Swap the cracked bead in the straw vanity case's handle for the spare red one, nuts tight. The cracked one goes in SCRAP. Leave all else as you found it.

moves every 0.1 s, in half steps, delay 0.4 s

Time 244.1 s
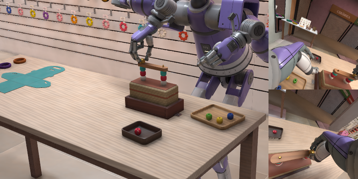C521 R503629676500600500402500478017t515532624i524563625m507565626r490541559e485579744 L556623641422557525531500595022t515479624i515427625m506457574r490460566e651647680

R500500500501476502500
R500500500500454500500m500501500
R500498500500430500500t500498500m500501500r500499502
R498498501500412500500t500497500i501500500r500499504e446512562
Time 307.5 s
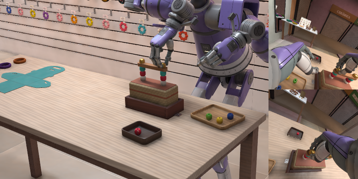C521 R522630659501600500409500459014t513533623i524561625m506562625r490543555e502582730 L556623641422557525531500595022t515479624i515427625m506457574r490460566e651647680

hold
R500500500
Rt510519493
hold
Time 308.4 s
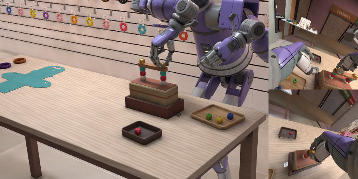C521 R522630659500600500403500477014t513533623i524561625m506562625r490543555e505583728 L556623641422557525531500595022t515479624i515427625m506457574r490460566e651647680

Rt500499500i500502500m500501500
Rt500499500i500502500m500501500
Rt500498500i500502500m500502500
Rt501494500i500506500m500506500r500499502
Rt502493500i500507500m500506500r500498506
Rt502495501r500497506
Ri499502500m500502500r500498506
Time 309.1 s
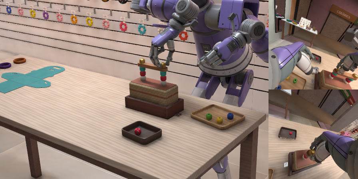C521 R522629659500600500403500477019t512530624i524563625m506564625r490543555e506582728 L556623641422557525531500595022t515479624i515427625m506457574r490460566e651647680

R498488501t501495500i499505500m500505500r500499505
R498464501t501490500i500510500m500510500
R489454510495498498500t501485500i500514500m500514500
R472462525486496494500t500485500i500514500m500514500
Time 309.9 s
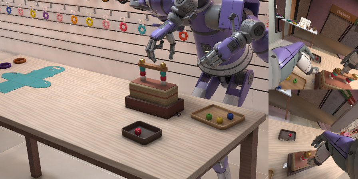C521 R520623660501600497403501476057t515511624i524583625m506583625r490540565e505580730 L556623641422557525531500595022t515479624i515427625m506457574r490460566e651647680

R433506558466492486500
R432508556466492486500
R432506556467490487500
R432508556467490487500e445546632
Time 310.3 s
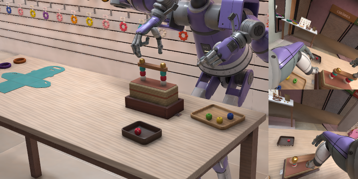C521 R506621672511595472405502470070t515504624i524589625m506589625r490540565e478581751 L556623641422557525531500595022t515479624i515427625m506457574r490460566e651647680

R432508556467492487500
R432508556467492487500
R433506553467492487500
R434508552470494488500
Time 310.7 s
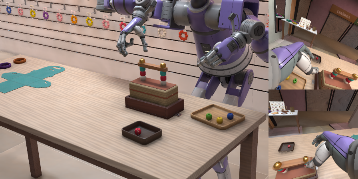C521 R492622683523584450407503463071t515504624i524589625m506589625r490540565e462591778 L556623641422557525531500595022t515479624i515427625m506457574r490460566e651647680

R442506549471494490500
R458504536479494493500
R474502520487496495500
R487502506
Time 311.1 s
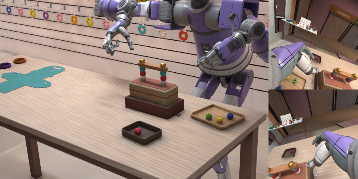C521 R478623694533567433410502457071t515504624i524589625m506589625r490540565e459603807 L556623641422557525531500595022t515479624i515427625m506457574r490460566e651647680

hold
R500500500
hold
hold
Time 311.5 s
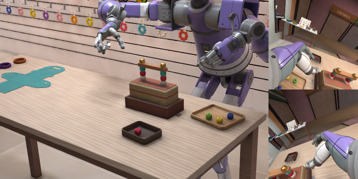C521 R472623699537558427411500454071t515504624i524589625m506589625r490540565e461606819 L556623641422557525531500595022t515479624i515427625m506457574r490460566e651647680

hold
hold
hold
hold
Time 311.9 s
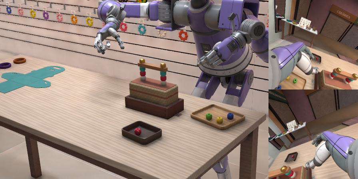C521 R472623699537558427411500454071t515504624i524589625m506589625r490540565e461606819 L556623641422557525531500595022t515479624i515427625m506457574r490460566e651647680

hold
hold
hold
hold
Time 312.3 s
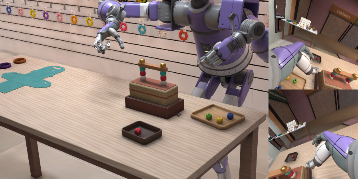C521 R472623699537558427411500454071t515504624i524589625m506589625r490540565e461606818 L556623641422557525531500595022t515479624i515427625m506457574r490460566e651647680

done
